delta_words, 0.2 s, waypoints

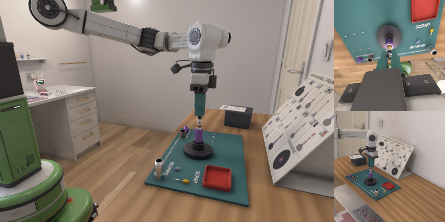R 105 183 588, 0 100 0, -32 0 -95, 13. Base. Camera 340, 0 29 96, 100 0 0

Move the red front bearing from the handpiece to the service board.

R up 26 tipaway 0 close 3 B500499500
